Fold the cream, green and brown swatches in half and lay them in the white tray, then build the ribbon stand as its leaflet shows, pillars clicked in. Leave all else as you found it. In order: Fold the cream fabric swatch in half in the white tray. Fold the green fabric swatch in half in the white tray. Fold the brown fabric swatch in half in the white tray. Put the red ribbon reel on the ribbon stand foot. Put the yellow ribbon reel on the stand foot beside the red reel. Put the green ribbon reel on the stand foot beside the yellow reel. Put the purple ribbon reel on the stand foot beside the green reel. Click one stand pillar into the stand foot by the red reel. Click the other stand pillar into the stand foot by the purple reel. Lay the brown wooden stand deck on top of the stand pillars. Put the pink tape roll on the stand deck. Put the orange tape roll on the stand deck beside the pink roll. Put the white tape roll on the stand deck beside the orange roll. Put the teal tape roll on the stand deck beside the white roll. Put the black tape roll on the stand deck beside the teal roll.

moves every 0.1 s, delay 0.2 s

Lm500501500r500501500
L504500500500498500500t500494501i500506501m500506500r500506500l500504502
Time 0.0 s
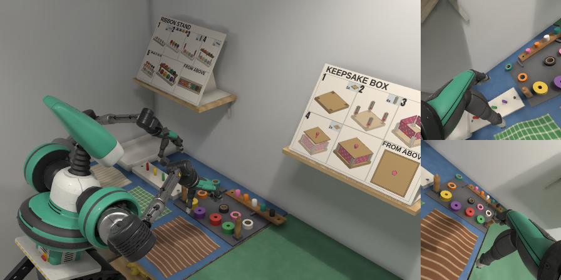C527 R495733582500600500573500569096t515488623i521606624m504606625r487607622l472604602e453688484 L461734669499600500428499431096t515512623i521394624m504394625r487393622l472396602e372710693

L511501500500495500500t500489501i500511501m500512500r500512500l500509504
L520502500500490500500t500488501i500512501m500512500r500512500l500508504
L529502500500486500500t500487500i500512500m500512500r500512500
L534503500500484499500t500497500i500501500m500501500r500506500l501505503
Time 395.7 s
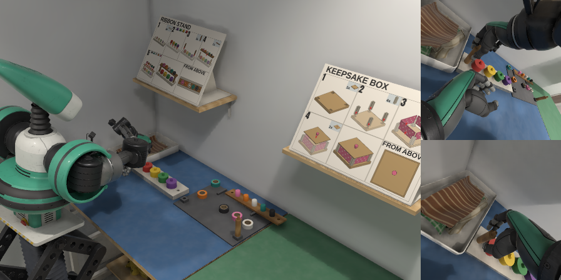C527 R423761720502600502569497573039t515520624i523574625m506575625r490542560l478540555e433703619 L409762685571524433439473425022t515472624i521434626m504434625r487434622l473432609e307756633

Rm501499500l501499503
Rr500500502
Rr500500502l501500502
hold
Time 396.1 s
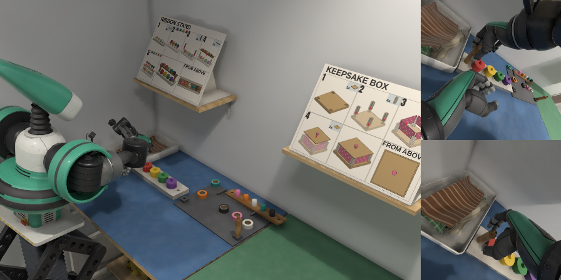C527 R423761720502600502569497573042t515518624i524575626m507575625r490540565l479538559e433703619 L409762685571524433439473425022t515472624i521434626m504434625r487434622l473432609e307756633

Rl500501501
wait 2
R500489500
R501476500499500501500
R503462498
R507457493498500502500
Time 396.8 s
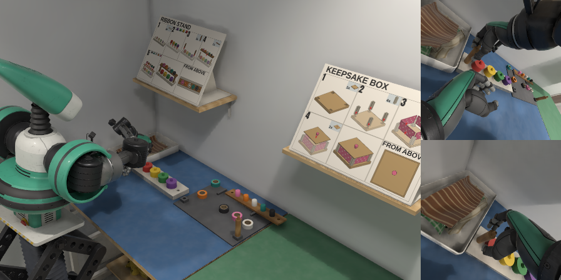C527 R423759720501600502569497573042t515518624i524575626m507575625r490540566l478539560e434701619 L409762685571524433439473425022t515472624i521434626m504434625r487434622l473432609e307756633

R518466480e533485486
R529482466e547492474
R536494457e552499465
R537497456e547502462
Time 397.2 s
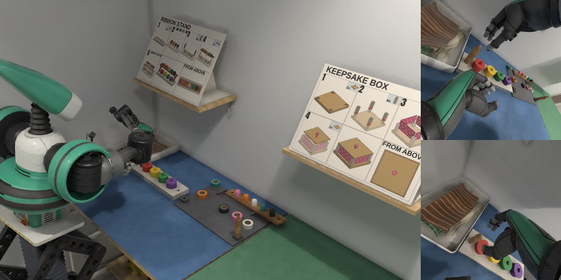C527 R427745714500600501569500572042t515518624i524575626m507575625r490540566l478539560e446696614 L409762685571524433439473425022t515472624i521434626m504434625r487434622l473432609e307756633

R537499456e542502459
R536501457499499500500e537501457
R537502457e533501456
R537502457e529501455
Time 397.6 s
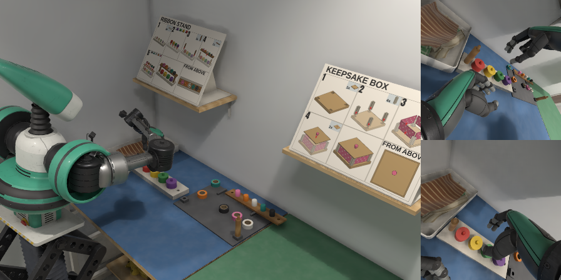C527 R442744697499600501569500572042t515518624i524575626m507575625r490540566l478539560e464696598 L409762685571524433439473425022t515472624i521434626m504434625r487434622l473432609e307756633

R538502457e526500453
R538501458500499500500e522498451
R538501458e518497450
R537501457e514496450
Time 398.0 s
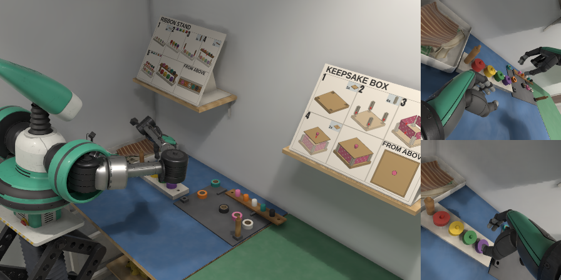C527 R457744680499600501568500573042t515518624i524575626m507575625r490540566l478539560e475696578 L409762685571524433439473425022t515472624i521434626m504434625r487434622l473432609e307756633

R537501457e510496452
R537501458499500500500e507495451
R537501458e504493450
R537501458
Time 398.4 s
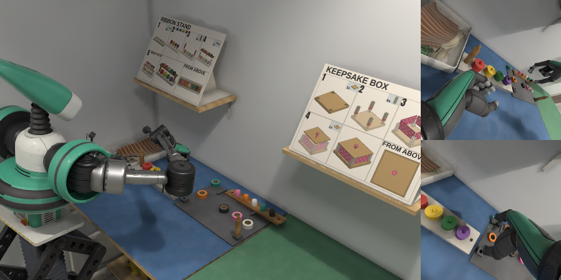C527 R472745663499600501568500574042t515518624i524575626m507575625r490540566l478539560e479694558 L409762685571524433439473425022t515472624i521434626m504434625r487434622l473432609e307756633

R537500458500499499500
R537500459
R537500458
R537500458
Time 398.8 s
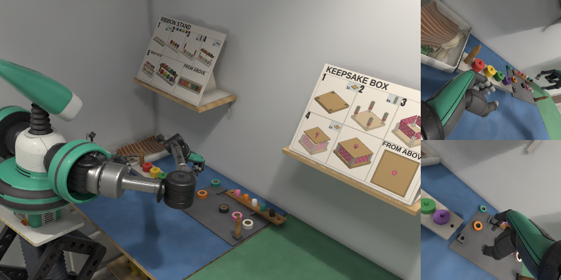C527 R487745646500600501567500574042t515518624i524575626m507575625r490540566l478539560e478692538 L409762685571524433439473425022t515472624i521434626m504434625r487434622l473432609e307756633

R537500458
R537500459
R537501458
R537501458500499500500
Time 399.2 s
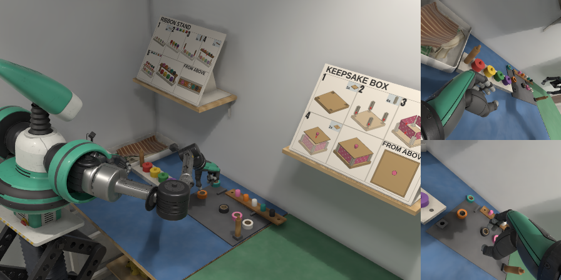C527 R502745628499600501567500574042t515518624i524575626m507575625r490540566l478539560e473689523 L409762685571524433439473425022t515472624i521434626m504434625r487434622l473432609e307756633

R538502458
R537504459500500499500
R537506459
R535507460
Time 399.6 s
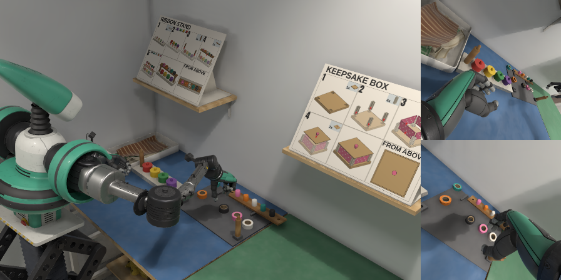C527 R517746611499600501566500575042t515518624i524575626m507575625r490540566l478539560e468686513 L409762685571524433439473425022t515472624i521434626m504434625r487434622l473432609e307756633

R526510470
R515512483
R506509494
R502504498
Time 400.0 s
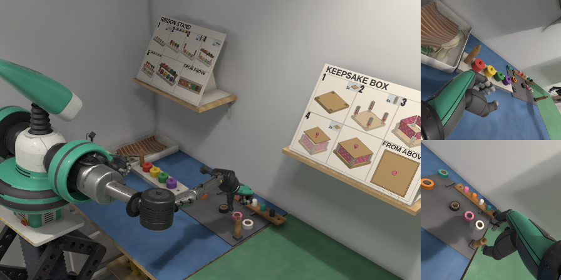C527 R529750597499600501566500575042t515518624i524575626m507575625r490540566l478539560e466685510 L409762685571524433439473425022t515472624i521434626m504434625r487434622l473432609e307756633

hold
hold
hold
hold
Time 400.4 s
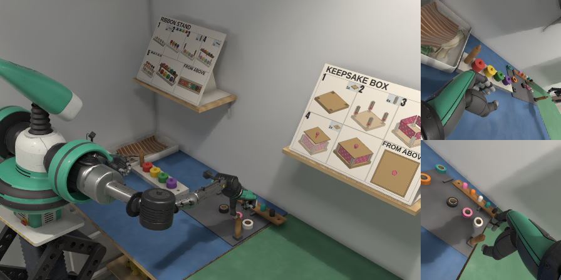C527 R530752596499600501566500575042t515518624i524575626m507575625r490540566l478539560e466685510 L409762685571524433439473425022t515472624i521434626m504434625r487434622l473432609e307756633

hold
R499499501
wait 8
R498505502
R496510503
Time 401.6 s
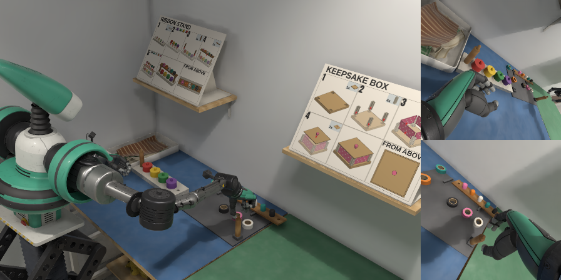C527 R530752597500600501566500575042t515518624i524575626m507575625r490540566l478539560e466685510 L409762685571524433439473425022t515472624i521434626m504434625r487434622l473432609e307756633

R496509503
hold
hold
hold
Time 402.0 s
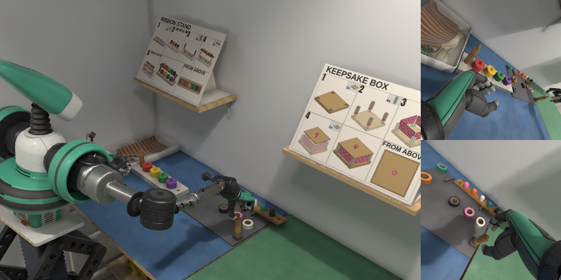C527 R529755598500600501566500575042t515518624i524575626m507575625r490540566l478539560e466685511 L409762685571524433439473425022t515472624i521434626m504434625r487434622l473432609e307756633

R500504499
R500509500
R500514500
R500517500
R500515499
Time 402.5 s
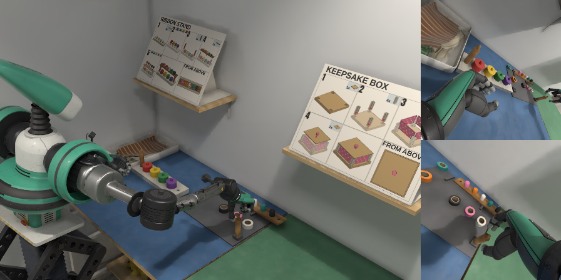C527 R529758598499600501566500575042t515518624i524575626m507575625r490540566l478539560e467686512 L409762685571524433439473425022t515472624i521434626m504434625r487434622l473432609e307756633

R500512500
R500506500
hold
hold
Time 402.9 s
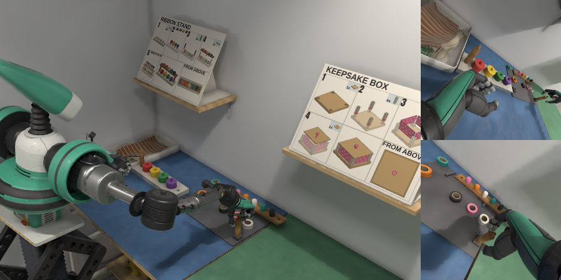C527 R529763598500600501566500575042t515518624i524575626m507575625r490540566l478539560e468687513 L409762685571524433439473425022t515472624i521434626m504434625r487434622l473432609e307756633

Rt500503500i500496500m500497500
Rt500505500i500494500m500495500
Ri500494500m500495500
Rt500504500i500494500m500495500
Rt500504500i500494500m500495500
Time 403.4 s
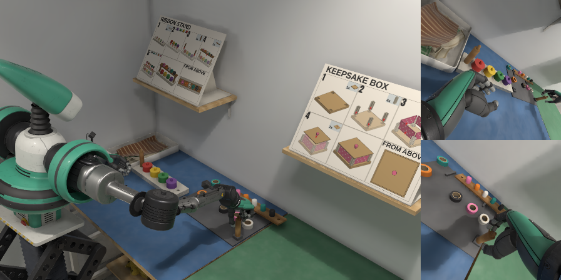C527 R529763598500600501566500575034t515522624i524570626m507571625r490540566l478539560e468687513 L409762685571524433439473425022t515472624i521434626m504434625r487434622l473432609e307756633

Ri500494500m500495500
Rt500504500i500494500m500495500
Rt500504500i500494500m500495500
Rt500504500i500494500m500495500
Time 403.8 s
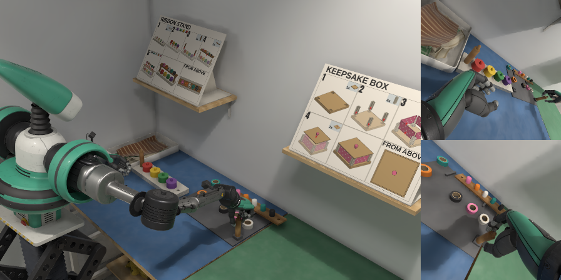C527 R529763598500600501566500575023t515526624i524563626m507565625r490540566l478539560e468687513 L409762685571524433439473425022t515472624i521434626m504434625r487434622l473432609e307756633

Rt500504500i500493500m500495500
Rt499500500i500493500m500497500
Rt501512496i499494497m499495497r500501499l501500499
Rt502525491i497490494m499490494r500500497l501500497
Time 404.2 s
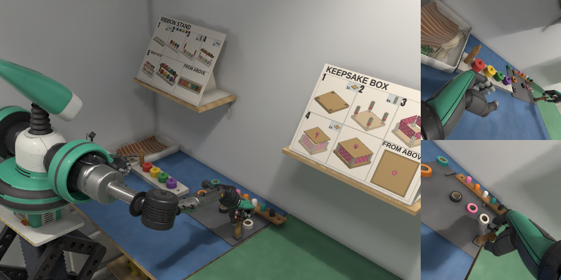C527 R529763598500600501566500575016t515527625i524557627m507561626r490540566l478539560e468687513 L409762685571524433439473425022t515472624i521434626m504434625r487434622l473432609e307756633

Rt504535485i497486492m499486492
Rt504532486i497485493m499485493r500500497
Rt504531487m499484493r500500497l501500498
Rm499483492l501500498
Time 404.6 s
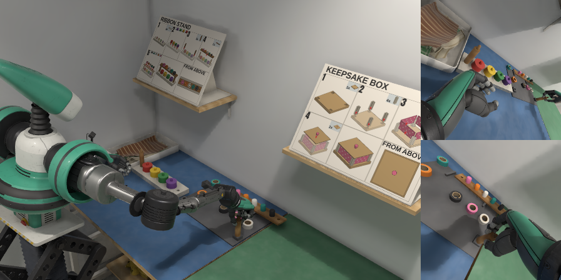C527 R529763597500600501566500575011t515532623i525555624m506561625r490540563l479539557e468687513 L409762685571524433439473425022t515472624i521434626m504434625r487434622l473432609e307756633

Rr500500497l500500498
Rl500500498
Rr500501497l500500498
R500498500
R500495500l500501498
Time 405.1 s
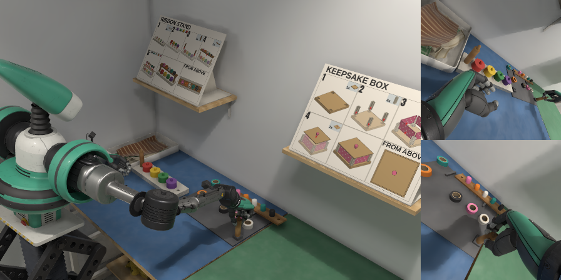C527 R529763598500600501566500575011t516532623i525555624m505561625r490540559l479539554e468687513 L409762685571524433439473425022t515472624i521434626m504434625r487434622l473432609e307756633

R500491500
R499488500r500501499
R500487500
R500489500t503529487m500482491r500501499l500501499
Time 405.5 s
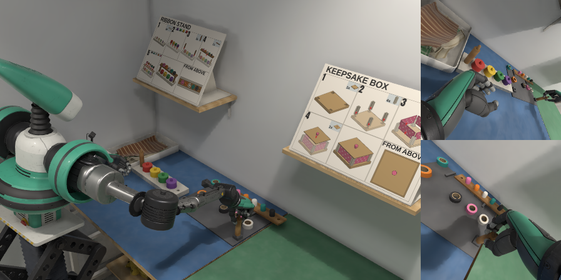C527 R529761598500600501566500575011t516532623i525555624m505561625r490541557l478540552e467686512 L409762685571524433439473425022t515472624i521434626m504434625r487434622l473432609e307756633

R500492500
hold
Rr499502499
hold
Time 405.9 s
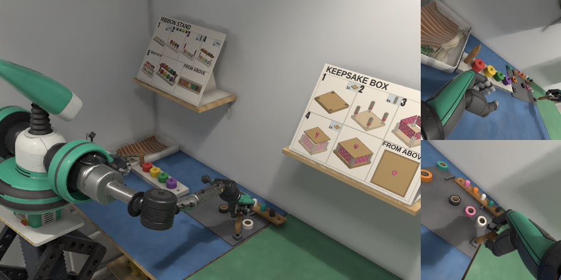C527 R529757598500600501566500575011t516532623i525555624m506561625r490542556l478541551e467686511 L409762685571524433439473425022t515472624i521434626m504434625r487434622l473432609e307756633

hold
R496491505
R491483511500499500500
R482481522500497500500
R474486531500495500500
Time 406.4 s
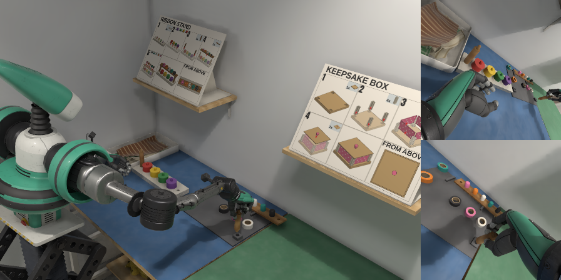C527 R527754600500600501566500575011t516532623i525555624m506561625r490543556l478541551e467685511 L409762685571524433439473425022t515472624i521434626m504434625r487434622l473432609e307756633

R468492539500494500500
R466497541500494501500
R465500542500495501500e513505522
R465500541500495500500
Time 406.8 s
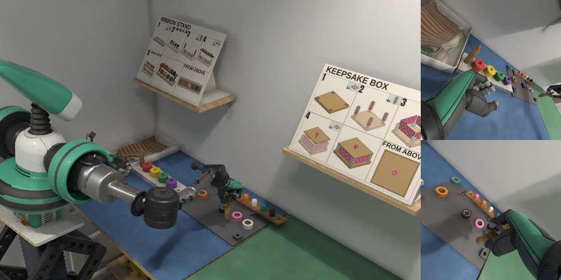C527 R516750614499600500560500580011t516532623i525555624m506561625r490543556l478541551e470687516 L409762685571524433439473425022t515472624i521434626m504434625r487434622l473432609e307756633

R465498541500494500500
R464501541500494500500
R464500542500494500500
R465500541500494500500
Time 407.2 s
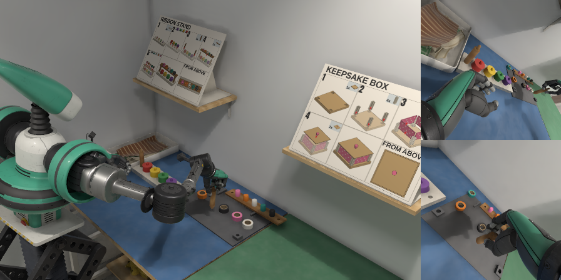C527 R502750631500600500554500584011t516532623i525555624m506561625r490543556l478541551e474690526 L409762685571524433439473425022t515472624i521434626m504434625r487434622l473432609e307756633

R465500541501495501500
R465500541501495501500
R465500541500494500500e506505539
R465500541500494500500
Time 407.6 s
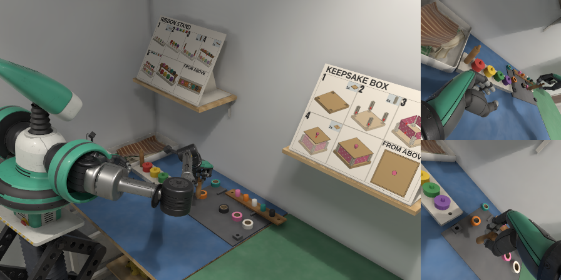C527 R487750648499600500548500588011t516532623i525555624m506561625r490543556l478541551e478694540 L409762685571524433439473425022t515472624i521434626m504434625r487434622l473432609e307756633

R465501541500495500500
R467504539500495500500
R474508531501496500500
R481510522501497500500
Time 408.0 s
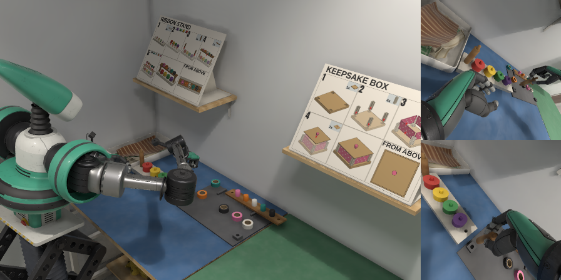C527 R474751664499600500540501591011t516532623i525555624m506561625r490543556l478541551e479696557 L409762685571524433439473425022t515472624i521434626m504434625r487434622l473432609e307756633

R490507511
hold
hold
hold
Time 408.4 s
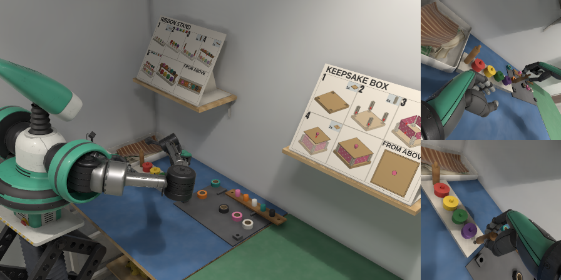C527 R469754670499600500538500592011t516532623i525555624m506561625r490543556l478541551e478698563 L409762685571524433439473425022t515472624i521434626m504434625r487434622l473432609e307756633

hold
R500500500
Rt503529488m499481490
R501500499
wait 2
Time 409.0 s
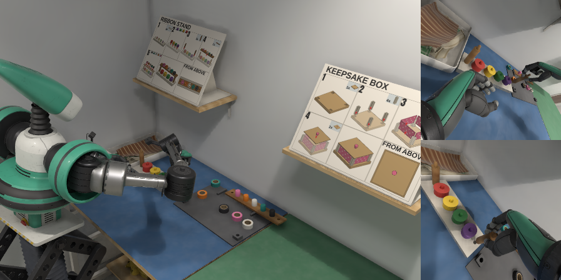C527 R469754670499600500538500592011t516532623i525555624m505561625r490543556l478541551e478699563 L409762685571524433439473425022t515472624i521434626m504434625r487434622l473432609e307756633

hold
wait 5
R499501500499500499500
R498503501
R496506501499500498500
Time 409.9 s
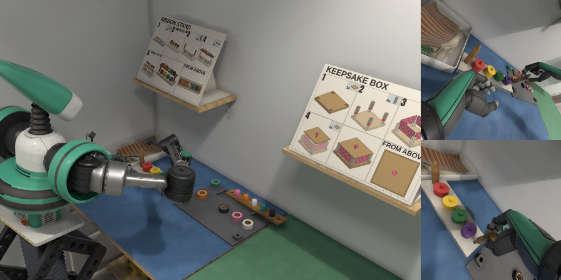C527 R469754670500600500538500592011t516532623i524555624m505561625r490543556l478541551e478699563 L409762685571524433439473425022t515472624i521434626m504434625r487434622l473432609e307756633

R496507501499500497500
R496506500499500497500e499499504
R497504500e500498503
R498502500500500499500
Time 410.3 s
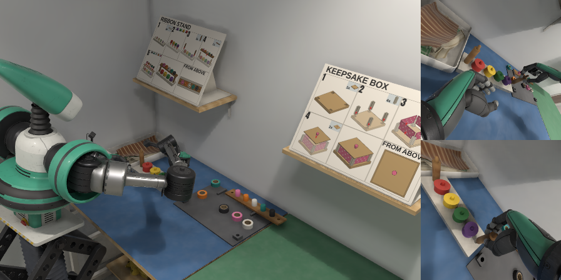C527 R468756670503600498538500592011t516532623i524555624m505561625r490543556l478541551e477699565 L409762685571524433439473425022t515472624i521434626m504434625r487434622l473432609e307756633

hold
hold
hold
R500499500
hold
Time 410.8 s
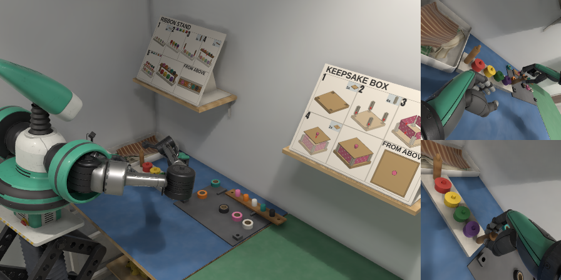C527 R467757670504600498538500592011t516532623i524555624m505561625r490543556l478541551e478699565 L409762685571524433439473425022t515472624i521434626m504434625r487434622l473432609e307756633

Rt502529488i496486494m500480489
hold
hold
hold
R501501500
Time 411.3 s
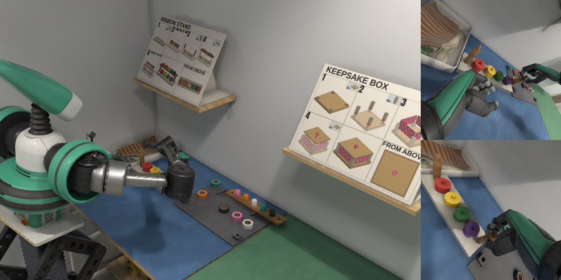C527 R467757670504600498538500592011t515532623i523555624m503560625r490543556l478541551e478699565 L409762685571524433439473425022t515472624i521434626m504434625r487434622l473432609e307756633

R501502500
R501503500
R500504500
R500504500
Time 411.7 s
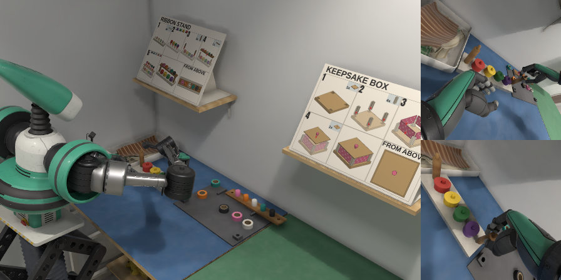C527 R468758670504600498538500592011t515532623i523555624m503560625r490543556l478541551e477699565 L409762685571524433439473425022t515472624i521434626m504434625r487434622l473432609e307756633

R499504500
R499503500
R500504499
Rt501530487
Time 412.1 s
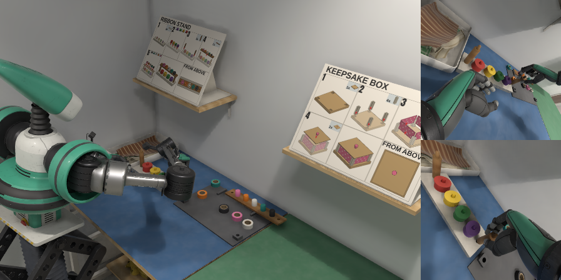C527 R467759671504600499538500592011t515532623i523555624m503560624r490543556l478541551e477700566 L409762685571524433439473425022t515472624i521434626m504434625r487434622l473432609e307756633

hold
hold
R500501499
R500498499
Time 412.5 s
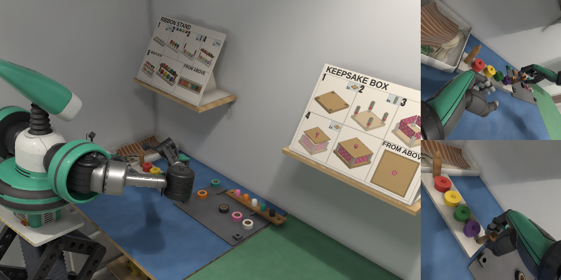C527 R467759671504600499538499592010t515532623i523555624m503560624r490543556l478541551e477700565 L409762685571524433439473425022t515472624i521434626m504434625r487434622l473432609e307756633

R501495500
R501493500
R500494500
hold
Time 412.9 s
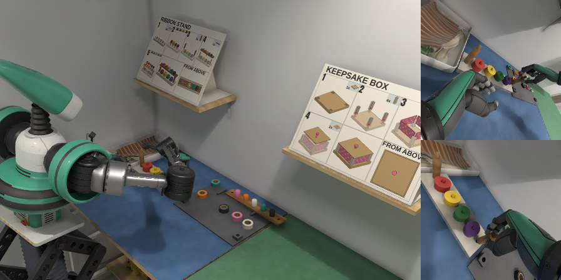C527 R468758671504600498538500592010t515532623i523555624m503560624r490543556l478541551e477699565 L409762685571524433439473425022t515472624i521434626m504434625r487434622l473432609e307756633

hold
Rt500530487
hold
hold
